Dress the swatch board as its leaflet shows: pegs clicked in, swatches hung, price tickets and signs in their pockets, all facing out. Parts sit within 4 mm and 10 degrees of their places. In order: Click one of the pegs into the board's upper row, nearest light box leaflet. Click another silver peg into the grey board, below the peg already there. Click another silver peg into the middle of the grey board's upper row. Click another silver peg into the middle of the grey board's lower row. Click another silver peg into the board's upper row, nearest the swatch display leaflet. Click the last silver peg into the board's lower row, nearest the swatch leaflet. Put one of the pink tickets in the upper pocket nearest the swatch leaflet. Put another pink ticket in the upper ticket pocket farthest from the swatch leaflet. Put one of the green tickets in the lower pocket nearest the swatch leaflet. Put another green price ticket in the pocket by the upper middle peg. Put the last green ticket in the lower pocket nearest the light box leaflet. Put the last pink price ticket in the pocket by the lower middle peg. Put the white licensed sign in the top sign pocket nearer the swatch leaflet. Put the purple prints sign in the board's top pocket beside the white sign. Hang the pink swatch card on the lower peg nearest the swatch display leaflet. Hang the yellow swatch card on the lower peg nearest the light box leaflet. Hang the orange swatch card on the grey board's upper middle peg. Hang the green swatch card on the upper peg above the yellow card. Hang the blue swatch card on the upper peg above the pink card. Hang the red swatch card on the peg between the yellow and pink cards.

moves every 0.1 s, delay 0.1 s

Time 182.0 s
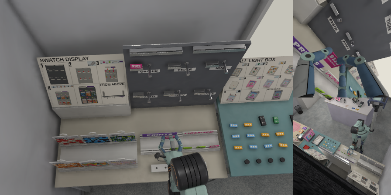C566 R530796335495518598587453513036t500463647i494497634m471517646e536696273

R521453514
R521452515500500501500
R521454516500500501500
R522455517500500501500
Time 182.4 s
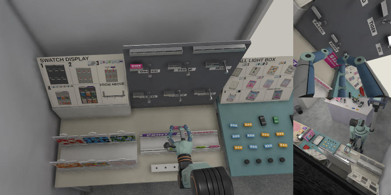C566 R539775342495517598588454513036t500463647i494497634m471517646e546678258

R522454518500500501500
R522455518500500501500
R522456518500500501500
R523455519
